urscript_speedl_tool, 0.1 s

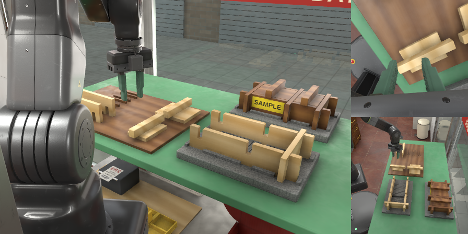R -116 307 808, 0 100 -1, 85 0 53, 36. Base. Camera 431, 0 42 91, 100 -1 0

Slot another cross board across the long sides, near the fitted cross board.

speedl(in_tool([0.205, -0.094, 0.002, -0.02, 0.00, -0.63]), a=5)
rq_move(171)
set_base([0.000, 0.000, 0.00])
